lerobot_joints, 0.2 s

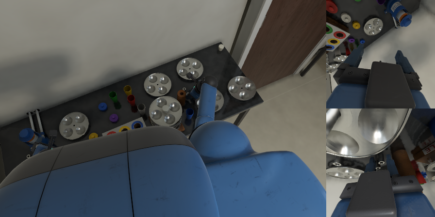R joints 39 23 59 25 -74 106, 536 -472 29, 37 21 -90, -50 87 0, 33. L joints 0 -4 143 0 -99 130, 474 216 314, 64 0 -77, 58 65 49, 94. Torso joints 832. Base. Camera 9 -62 1234, 39 -18 -90, -47 -88 -3
{"right_j1.pos": 39.1, "right_j2.pos": 22.5, "right_j3.pos": 59.1, "right_j4.pos": 24.6, "right_j5.pos": -73.6, "right_j6.pos": 105.6, "right_grip.pos": 36, "left_j1.pos": -0.1, "left_j2.pos": -3.9, "left_j3.pos": 142.6, "left_j4.pos": -0.2, "left_j5.pos": -98.6, "left_j6.pos": 130.2, "left_grip.pos": 100, "t1.pos": 831.7, "forward.pos": 0.0, "left.pos": 0.0, "turn_left.pos": 0.0}

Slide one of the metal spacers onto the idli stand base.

{"right_j1.pos": 39.1, "right_j2.pos": 22.8, "right_j3.pos": 57.4, "right_j4.pos": 24.7, "right_j5.pos": -72.2, "right_j6.pos": 105.1, "right_grip.pos": 36, "left_j1.pos": -0.1, "left_j2.pos": -3.9, "left_j3.pos": 142.6, "left_j4.pos": -0.2, "left_j5.pos": -98.6, "left_j6.pos": 130.2, "left_grip.pos": 100, "t1.pos": 831.8, "forward.pos": 0.0, "left.pos": 0.0, "turn_left.pos": 0.0}
